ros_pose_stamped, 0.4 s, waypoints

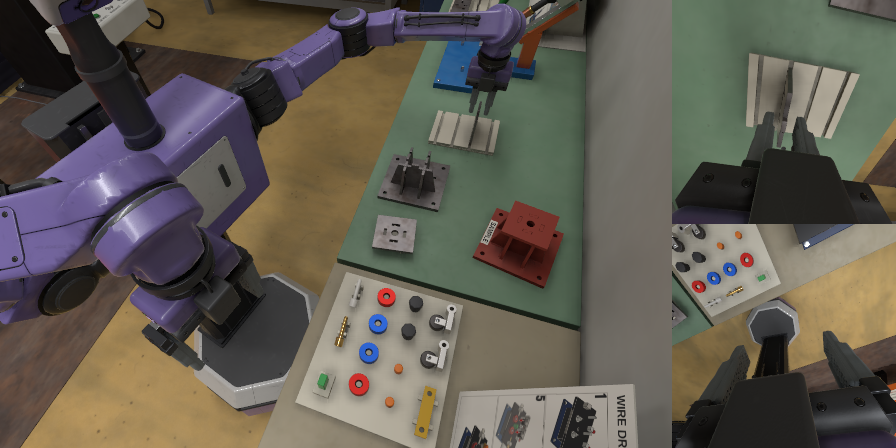R 389 -169 332, 0 0 -100, 0 -100 0, 94. L 431 643 94, 0 0 -100, -97 -23 0, 26. Base. Camera 626 -225 767, -37 45 -81, 83 55 -7
right_pose: {position: {x: 0.3892, y: -0.1687, z: 0.3324}, orientation: {x: -1.000, y: -0.001, z: 0.000, w: 0.000}}
right_gripper: {position: 0.0940}
left_pose: {position: {x: 0.4315, y: 0.6431, z: 0.0939}, orientation: {x: 0.783, y: -0.622, z: -0.003, w: 0.000}}
left_gripper: {position: 0.0258}
base: {forward: 0.0000, left: 0.0000, turn_left: 0.000}

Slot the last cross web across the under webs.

right_pose: {position: {x: 0.3892, y: -0.1690, z: 0.3324}, orientation: {x: -1.000, y: -0.001, z: 0.000, w: 0.001}}
left_pose: {position: {x: 0.4312, y: 0.6424, z: 0.0819}, orientation: {x: 0.786, y: -0.619, z: 0.002, w: 0.000}}
base: {forward: 0.0002, left: 0.0000, turn_left: -0.001}
